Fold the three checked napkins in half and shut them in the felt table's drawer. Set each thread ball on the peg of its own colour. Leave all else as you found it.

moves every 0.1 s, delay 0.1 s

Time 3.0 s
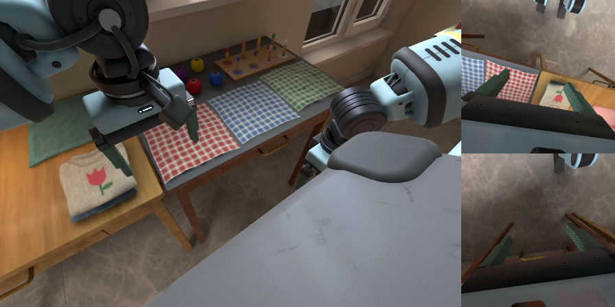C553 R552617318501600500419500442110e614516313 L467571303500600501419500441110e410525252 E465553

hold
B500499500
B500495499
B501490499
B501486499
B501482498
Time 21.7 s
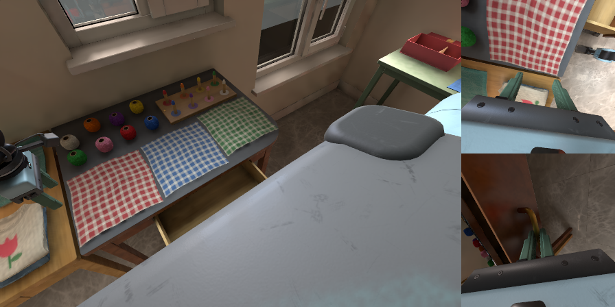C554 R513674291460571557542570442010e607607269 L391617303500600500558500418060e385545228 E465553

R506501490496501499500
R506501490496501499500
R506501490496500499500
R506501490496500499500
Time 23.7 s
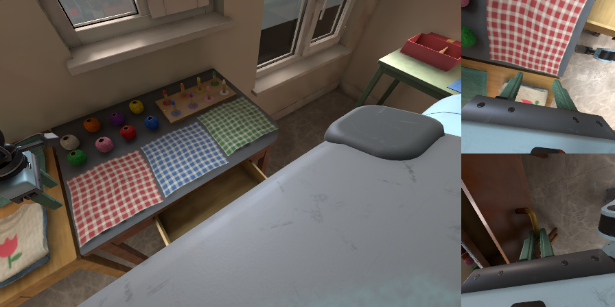C554 R520674281467582547548558434010e611605268 L391617303500600500558500418060e385545228 E465553

hold
R500500500500500500500
hold
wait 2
R500500500500500500510
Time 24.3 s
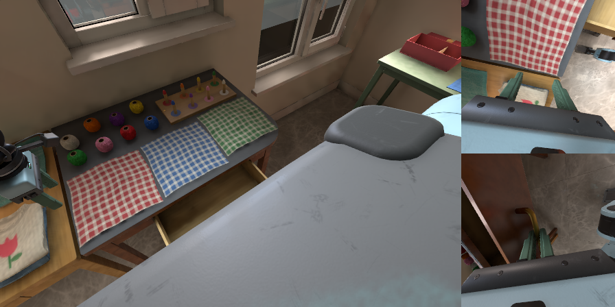C554 R520674281467582547548558434010e611605268 L391616303500600500558500418060e385545228 E465553

hold
hold
hold
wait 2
R502498496499501500500
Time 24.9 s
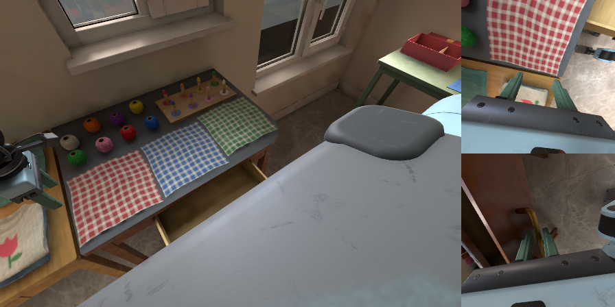C554 R520674281467582547548558434020e611605268 L391616303500600500558500418060e385545228 E465553

R505495492497501500500
R506490491
R506485492498500499504
R504478494494500496500
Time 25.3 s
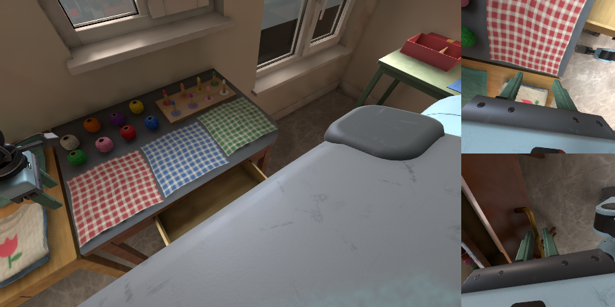C554 R522671278467583545548556432020e614603267 L391616303500600500558500418060e385545228 E465553

R503472496490501493504
R502469498488501492500
R501469500487500491504
R496473503488500492500
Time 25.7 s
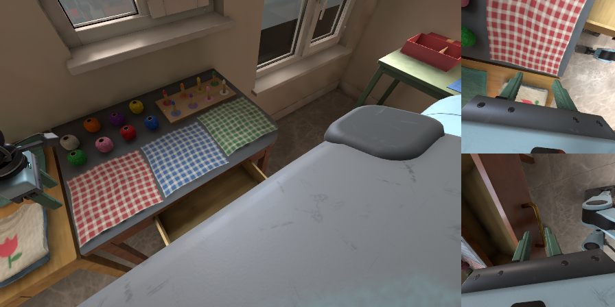C554 R524658277477592532552539424032e612603272 L391616303500600500558500418060e385545228 E465553

R490477506490500493504
R484482512492500494500
R479486516493500495503
R477489518494500496500
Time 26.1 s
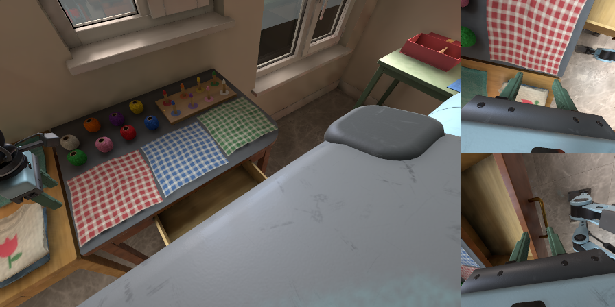C554 R518649280486597518555522420039e600610277 L391616303500600500558500418060e385545228 E465553

R476489518494500496504
R476488518494500496500
R476488519494500496504
R476489518494500496500e463502527
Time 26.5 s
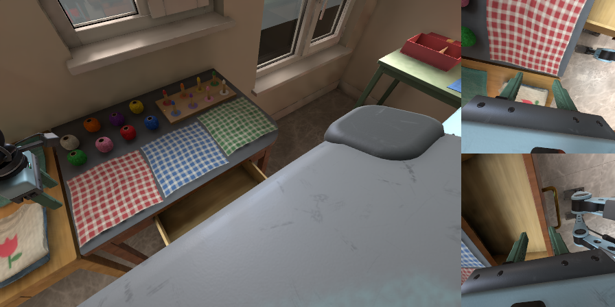C554 R508643288492599508557511418047e582616283 L391616303500600500558500418060e385545228 E465553

R476489517494500496503e468490545
R477488518495500496500e471483550
R477488518495500497500e472482543
R474490516496500498500e473483535
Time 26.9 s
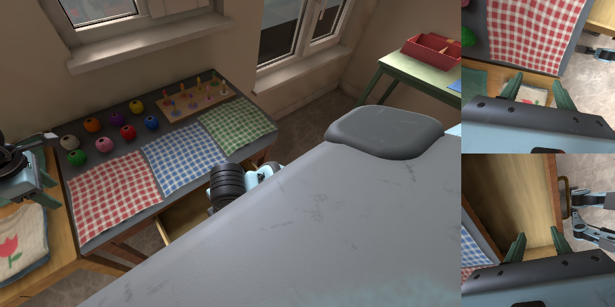C554 R497638297499600500557501418050e568610302 L391617303500600500558500418060e385545228 E465553

R472492515e473482530
R471492515e474480527
R470493514e475479525
R470493514e475477523
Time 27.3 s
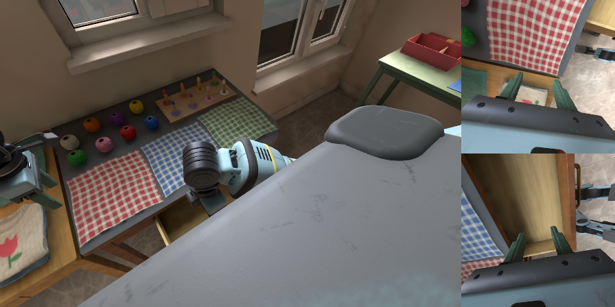C554 R485634303501600498557498418050e556601315 L391616303500600500558500418060e385545228 E465553

R471493514e475476521
R471492514e475475520
R471492514e475476517
R470492515e475481510
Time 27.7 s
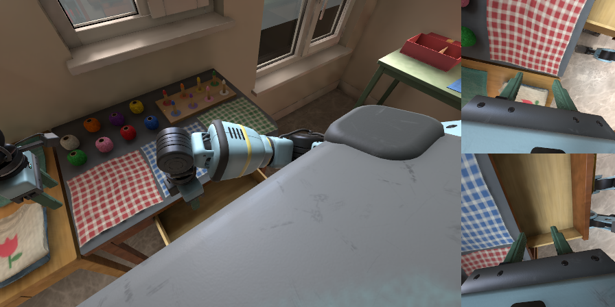C554 R472632310501600498557498418050e545591323 L391617303500600500558500418060e385545228 E465553

R470493515
R471493514
R471492514
R470492515
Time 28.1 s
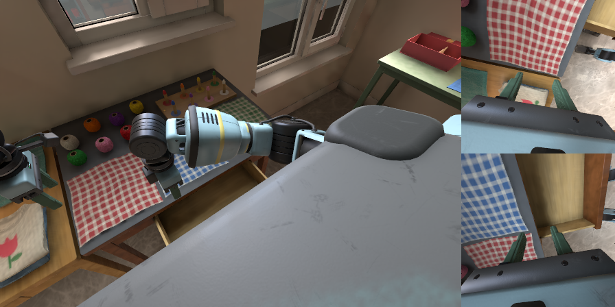C554 R459628316501600498557498418050e533585324 L391616303500600500558500418060e385545228 E465553

R470493515
R471493514
R472493514
R476494512
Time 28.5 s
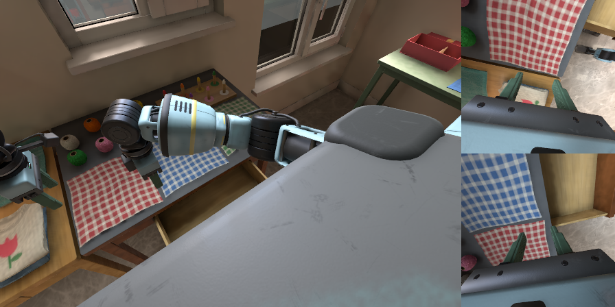C554 R446625322501600498557498418050e521579322 L391616303500600500558500418060e385545228 E465553

R481495509
R487497506
R492498504
hold
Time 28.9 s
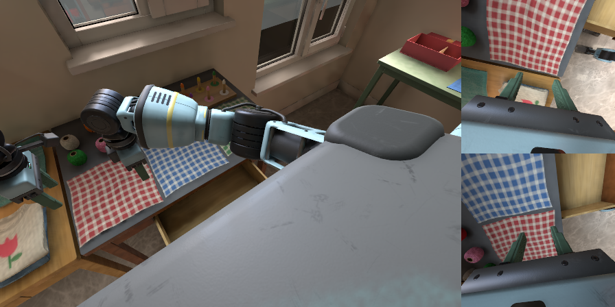C554 R438623326501600498557498418050e514575320 L391616303500600500558500418060e385545228 E465553

hold
hold
R500499500 L500499500
Re500502503 L500498500e498501499
R500498500e500506505 Le496504499
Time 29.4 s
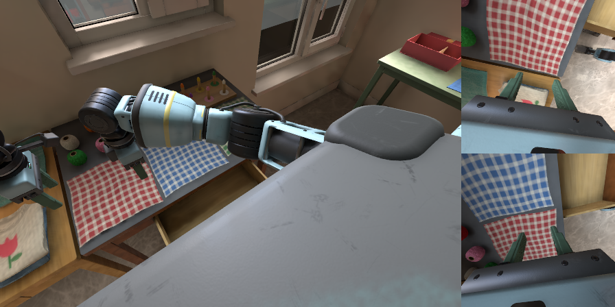C554 R438622326500600498557498418050e514575320 L391616303500600500558500418060e385545228 E465553

Re500510507 Le494507499
Re499512508 L499497500e493507499
Re498514508 Le493510499
Re498515508 Le493511499
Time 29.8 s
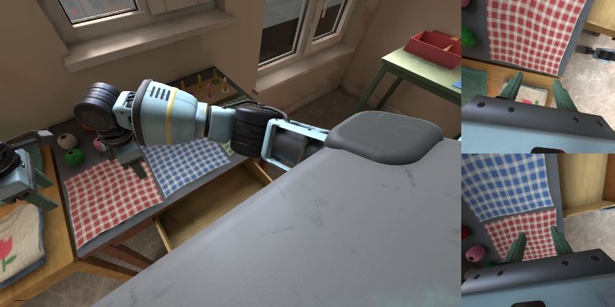C553 R440623330500600498557498418050e516582326 L393617306500600500557500418060e383550231 E465553

Re497515508 Le493511499
Re497516508 Le494512499
Re496516507 L500499500e495513500
R500500500e496515506 L500500500e496513500
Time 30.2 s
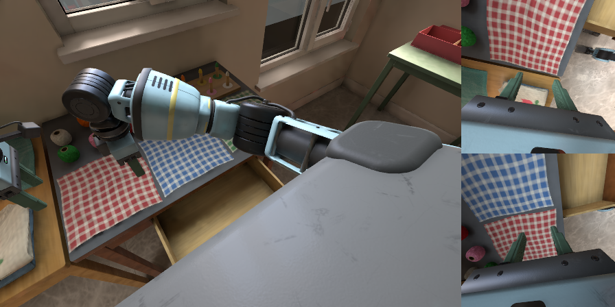C554 R436609321500600498557498418050e510575321 L389603297500600500558500418060e377541222 E465553

Re496513505 Le497512500
Re496511504 L500500500e497510500
Re497510503 Le498509501
R500501500e497508502 L500501500e499507501
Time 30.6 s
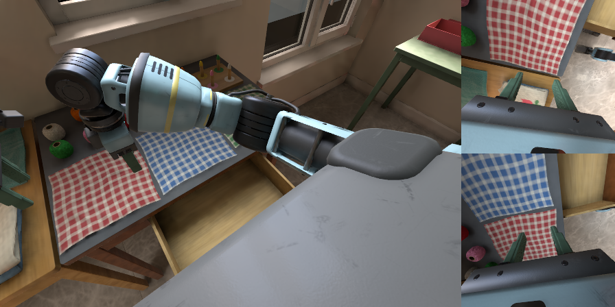C553 R443604319500600498557498418050e516575321 L397597296500600500558500418060e383541220 E465553

Re498505501 Le499505501
hold
hold
hold
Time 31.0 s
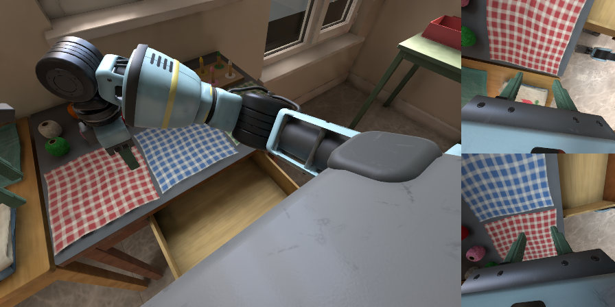C554 R445602317500600498557498418050e517573320 L398595294500600500558500419060e385540218 E465553

hold
hold
hold
R499502501 L500502501
R498504502e501497503 L499505502
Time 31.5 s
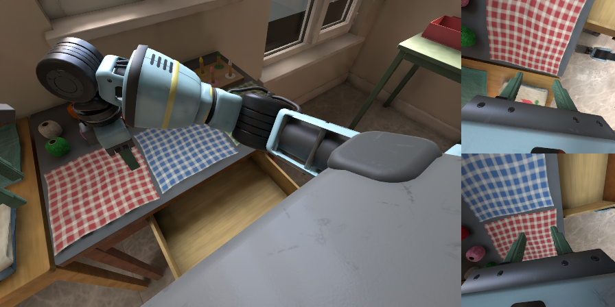C554 R445602317500600498557498418050e517574320 L398596294500600500558500419060e385540218 E465553

R496507504e500495504 L497509503
R494509506e499495502 L496512504500501500496
R492511508e498493501 L494516506
R490515510500501500500e498491501 L493520508500501500500
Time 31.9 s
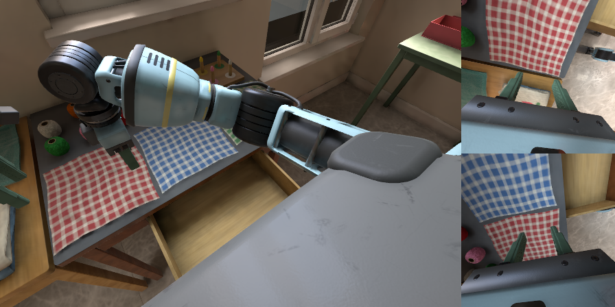C554 R443605319500600498557498418050e517570321 L397599295500600500557500418056e386542219 E465553

R489516511 L493522508
R490516511501501501500 L493521508500501500497
R490516510 L493521508
R490517510 L493521508500501500500
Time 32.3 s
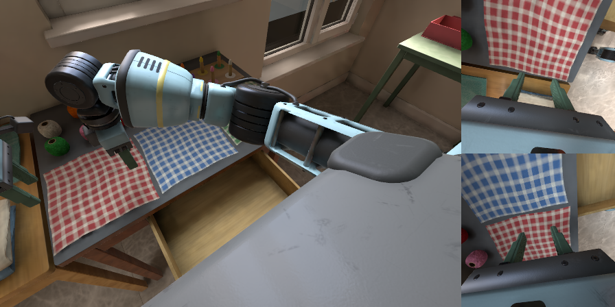C554 R438612324500600499556499417050e514569319 L394609298500600500557499417053e387547223 E465553

R490517510501501500500 L493521508
R492517509 L493522507501501500497
R494518506 L495522506
R496519504 L497522504
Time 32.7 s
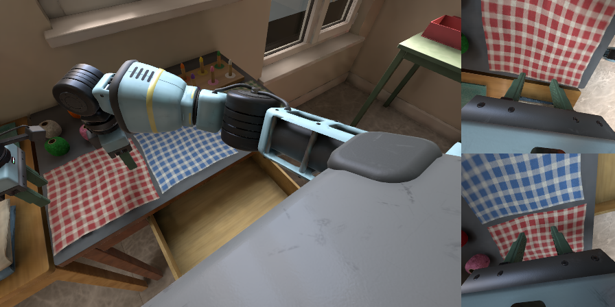C554 R434619328500600499555500417050e510570316 L391618302501600500555500417050e390552226 E465553

R498517502 L499519502
R499514501 L500515501
R499509500 L500510500
R500506500 L500506499
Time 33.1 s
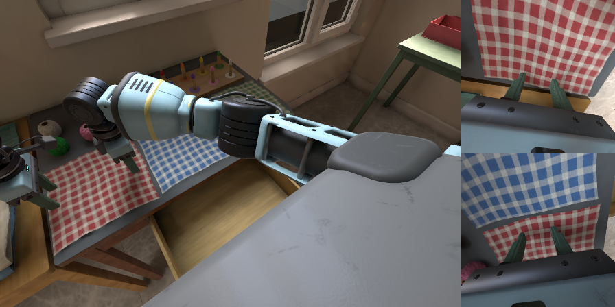C554 R434626329500600500555500417050e509572314 L391626302500600500555500417050e391556227 E465553

L500503500
hold
hold
hold
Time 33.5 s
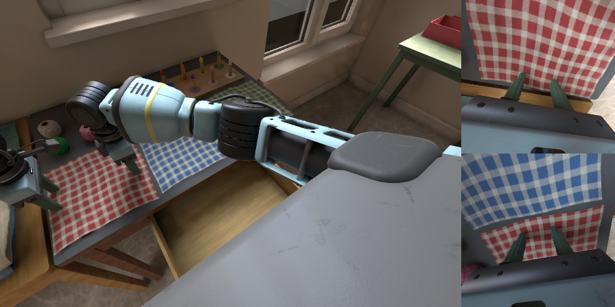C554 R434627329500600500555500417050e509572314 L390627302500600500555500417050e391556227 E465553

R500501499 L501500499
R501502498 L503502496
R502503498 L503503495
R501503499 L501503497
R500503500 L500503500
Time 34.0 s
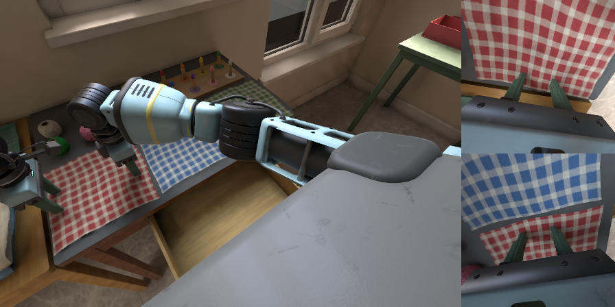C554 R434628328500600500555500417050e510573314 L391628301500600500555500417050e390556226 E465553

R500504500 L500504500
R500504500 L500504500
R500503500 L500503500
R500503500 L500503500
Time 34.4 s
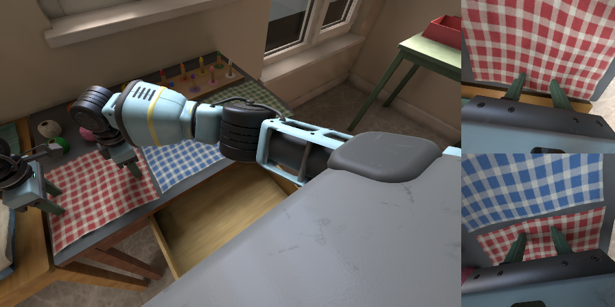C554 R434630328500600500555500417050e510574314 L391629301500600500555500417050e390557226 E465553

R500504500 L500503500
R500504500500500500496 L500503500500501500496
L501504500
L501505500499500500500
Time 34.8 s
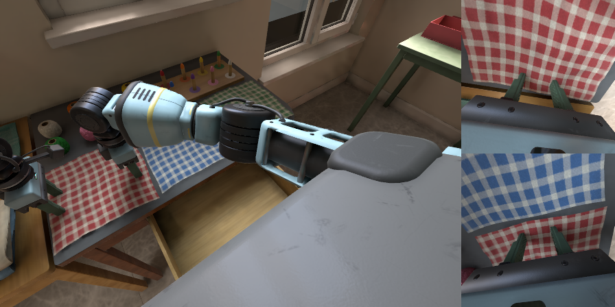C554 R434630329500600500555500417047e510574314 L391630301500600501555500416046e390558226 E465553

hold
R500504501500500500495 L501504500500500499495
L501504500500500499500
hold
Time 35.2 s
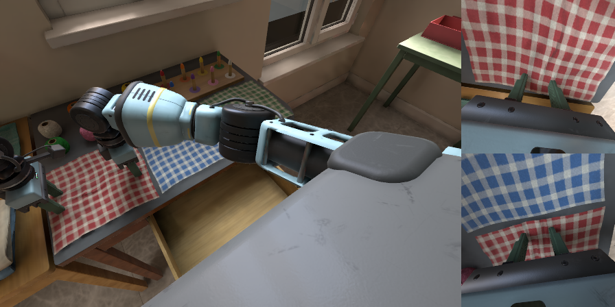C554 R434630329500600500555500417042e510574314 L391630301500600501555501416042e390558227 E465553

hold
R500504501500501500495 L500504499499500499495
hold
L501503499
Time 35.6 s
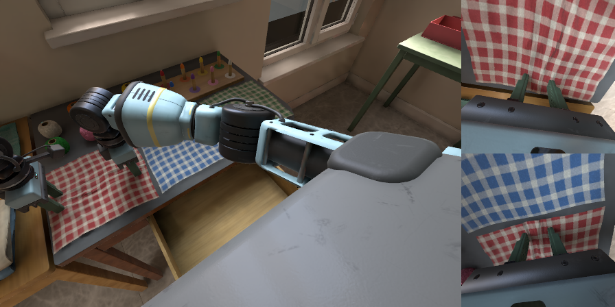C554 R434630329500600500555500416038e510574314 L391630301500600500555500416038e390558227 E465553

R500503500
R500503500500500500495 L500504499500500500496
hold
R500504501
L500504500499500499500
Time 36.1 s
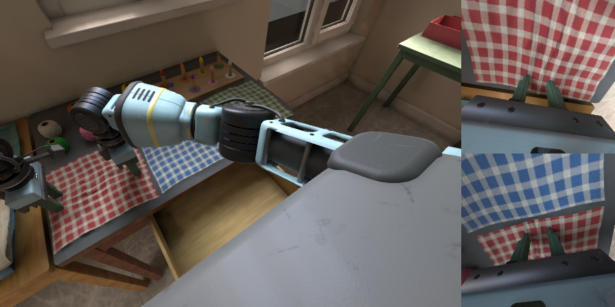C554 R434630329500600500555500416034e510574314 L391630301500600501555501416034e390558226 E465553

hold
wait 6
L500503499
hold
L500504500
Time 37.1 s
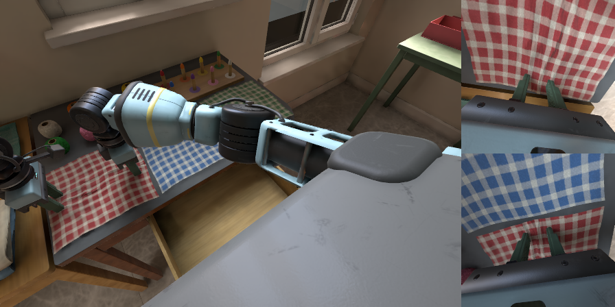C554 R434630329500600500555500416034e510574314 L391630301500600500555500416034e390558227 E465553

R500503501
hold
R500504501
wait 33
R500504501500500500495 L500503499499500500495
L500504499
hold
L501504499500500499500
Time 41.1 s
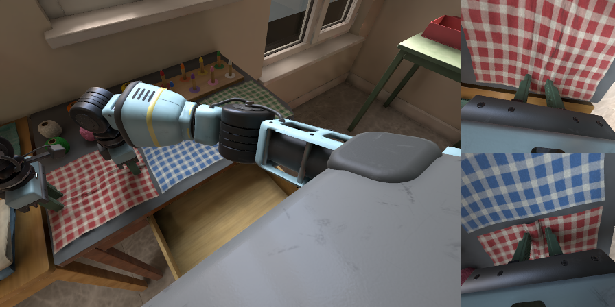C554 R434630329500600500555500416029e510574314 L391630301499600500555500416029e390558227 E465553

R500504500500500500496 L500504499500500499496
hold
L500504500
hold
R500504501500500500495 L500504499499500500495
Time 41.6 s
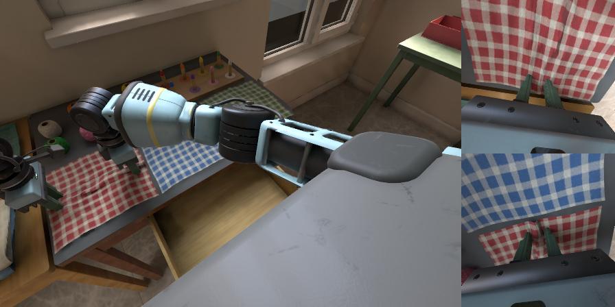C554 R434630329500600500555500416026e509574314 L391630301500600500555500416026e390558227 E465553

hold
hold
hold
R500503501500500500495 L500504499500500499495
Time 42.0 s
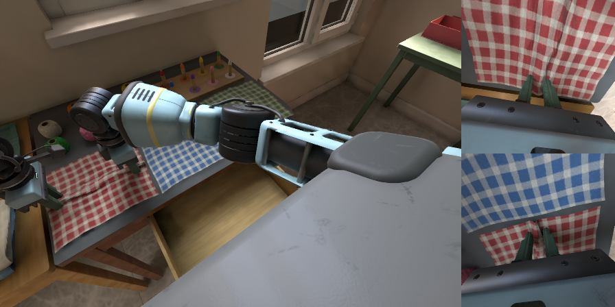C554 R434630329500600500555500416021e509574314 L391630301499600500555500416021e390558227 E465553

hold
R500504501
hold
R500504500500500500495 L500504500499500500496
hold
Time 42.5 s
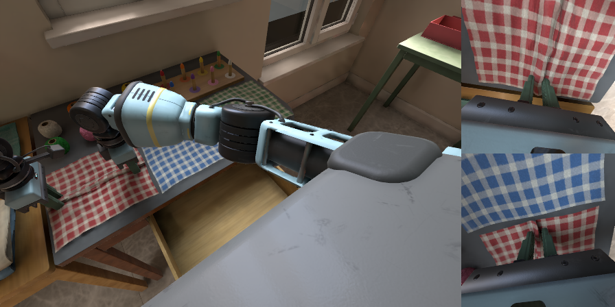C554 R434630329500600500555500417013e509574314 L391630301500600501555501416014e390558227 E465553

hold
hold
R500504501500500500497 L501504499500500499496
R500504501499500500505
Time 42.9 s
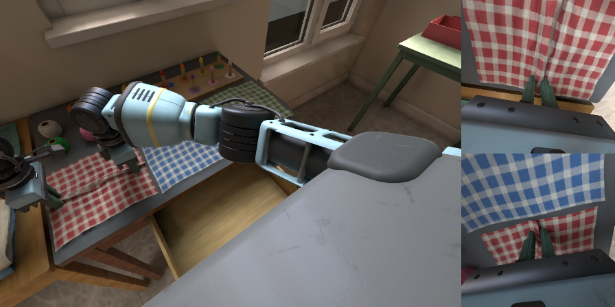C554 R434630329500600500555500417010e509574314 L391630301500600500555501416009e390558227 E465553

hold
R501504500500500500500
R501503500500500500497 L500504499499500499497
hold
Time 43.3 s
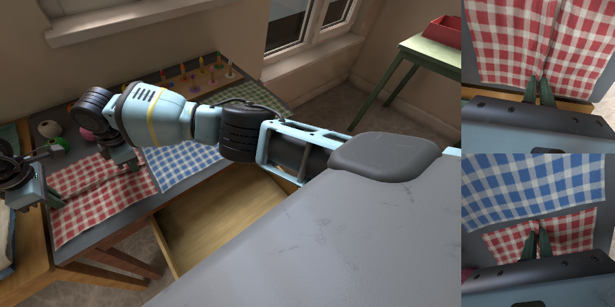C554 R434630329500600500555500417002e510574314 L391630301500600500555500416003e390558227 E465553

R500504500500500500505 L500504500500500500504
hold
R501504500500500499495 L500504499499500500495
hold
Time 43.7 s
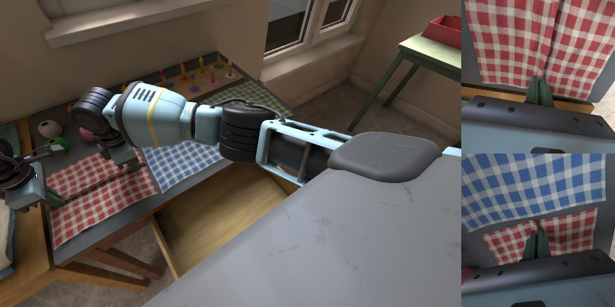C554 R434630329500600500555500417002e510574314 L391630301500600500555500416004e390558227 E465553

hold
hold
hold
hold
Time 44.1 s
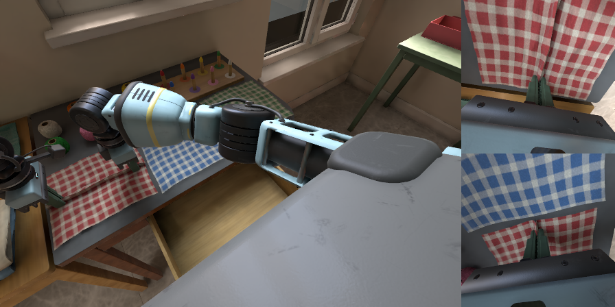C554 R434630329500600500555500417002e510574314 L391630301500600500555500416002e390558227 E465553

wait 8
L500502500
R501502500 L500500500
R501498500 L500497500
R500494500 L500493500
R500488500 L500488500
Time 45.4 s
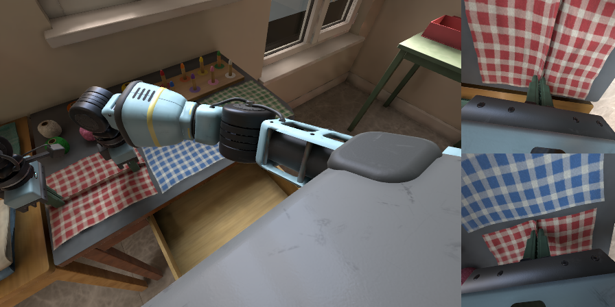C554 R434629329500600500555500417002e510574314 L392629301500600499555500416002e390557226 E465553

R500485500 L500485500
R500485501 L500484500
R500485500 L499485500
R501485500 L500486499
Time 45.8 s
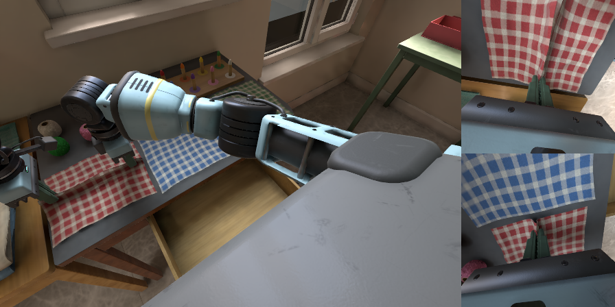C554 R434622329500600500555500417002e510571315 L391622301500600500555500416002e390554226 E465553

R500485500 L500485499
R500485500 L500484500
R500485500 L500485500
R501485501 L500485500
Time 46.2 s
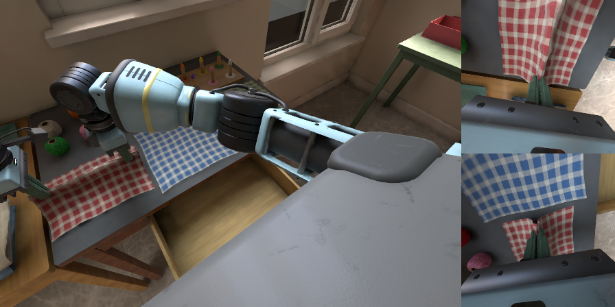C554 R434615328500600500555500417002e510568316 L391615301500600500555500416002e389550225 E465553

R501485501 L500485500
R500485500 L500485500
R500485500 L499485500
R500485500 L499485500
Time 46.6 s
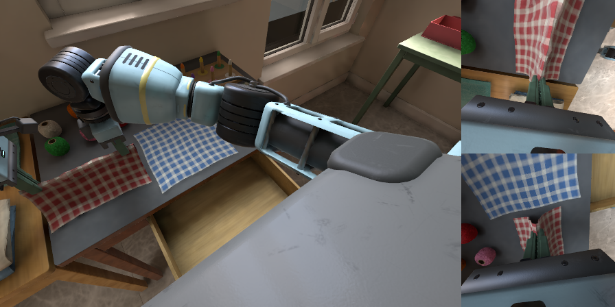C554 R434609329500600500555500417002e510565317 L391608301500600500555500416002e388547225 E465553

R500485500 L500485500
R500486500 L500485499
R500486500 L500485500
R500487500 L500488500
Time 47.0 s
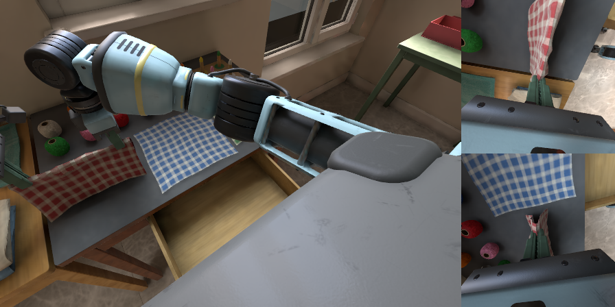C554 R434602329500600500555500417002e509562317 L391602301500600500555500416002e388544225 E465553

R500490500 L500491500
R500494500 L500494500
R500497501 L500496500
hold
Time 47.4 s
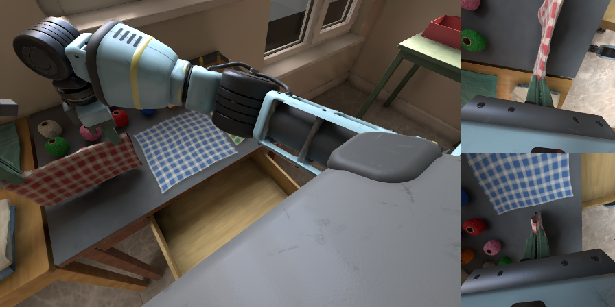C554 R434599329500600500555500417002e509561317 L391599301500600500555500416002e388543225 E465553

hold
hold
hold
hold
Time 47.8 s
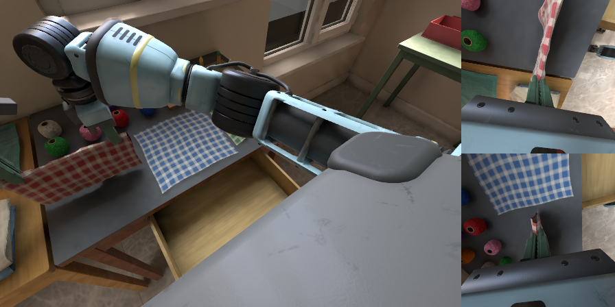C554 R434599329500600500555500417002e509561317 L392598301500600500555500416002e388543225 E465553

hold
hold
hold
hold
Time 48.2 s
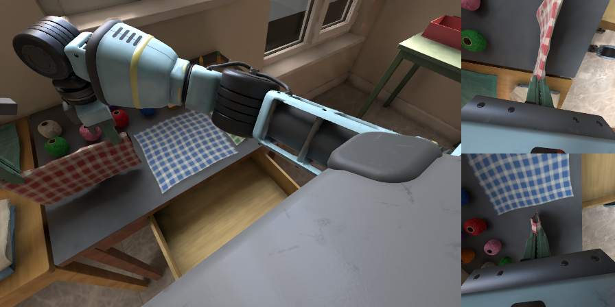C554 R434599329500600500555500417002e509561317 L392598301500600500555500416002e388543225 E465553

hold
hold
R503499499 L501500499
R505499499 L504499499
R510499499e510502508 L509498498
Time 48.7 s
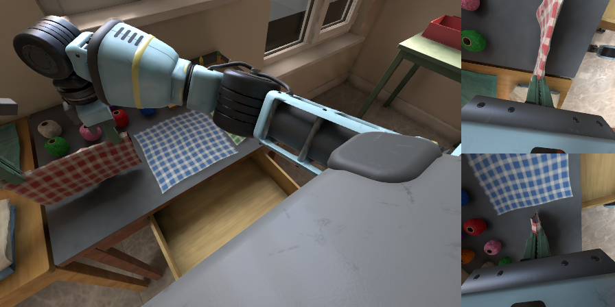C554 R435598328500600500555500417002e510561318 L392598301500600500555500416002e388543224 E465553

R514498498e516500512 L513498497
R519497497e521499515 L518498495500499500500
R523497496500499500500e524498517 L522497494
R524497496e525496517 L524497494500499500500
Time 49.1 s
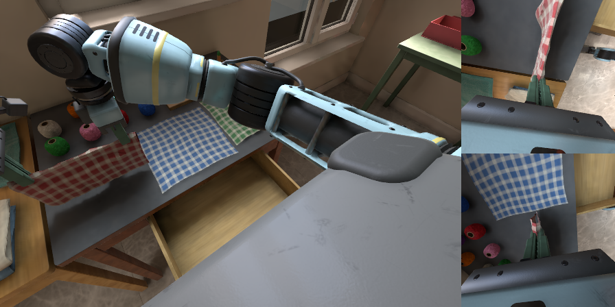C554 R443597327499600500556501417002e518561325 L400597299500600500555500417002e388542223 E465553

R525497496e525494516 L524498494
R525496496499499500500e526492515 L523498494
R525496496e523492513 L523497494499499500500
R525497496500499499500e524489512 L524497494
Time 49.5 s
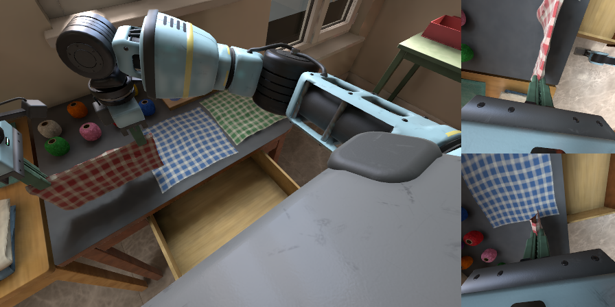C554 R453596325499600500557500418002e529558331 L411596297500600500556500417002e388541224 E465553

R525497496e523488511 L524497494500499500500
R525497497e524488510 L523497495500499500500
R525497498e525491509 L523498495
R525498500 L524498497
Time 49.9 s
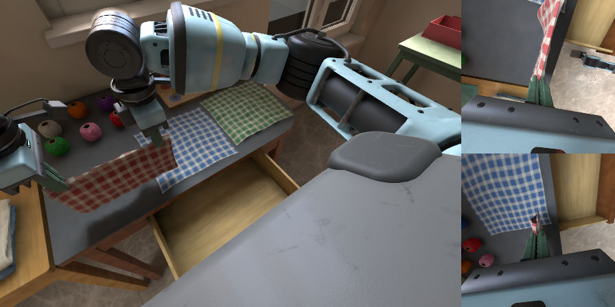C554 R464595324499600500557500418002e540554336 L422595295501600501557500418002e389541225 E465553

R525499501500499499500 L524499498499499501500
R525499503 L523500500
R525500504 L523501502e508495511
R525501505 L524501504500500500500e509495512
